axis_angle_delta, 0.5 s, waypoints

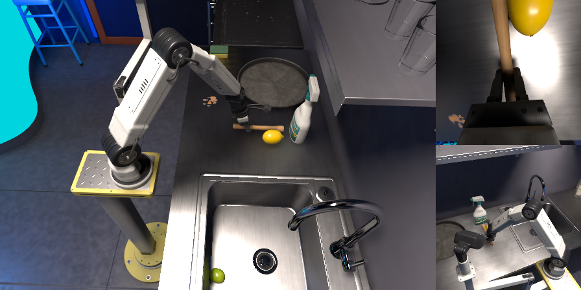R 503 262 43, 34 1 -94, 1 -100 0, 18. Camera 400 -447 896, -1 58 -81, 100 4 1

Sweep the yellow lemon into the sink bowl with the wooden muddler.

position: 0.1 -6.0 0.0; rotation: -0.78 -0.36 -0.52 0.1; gripper: 0.0
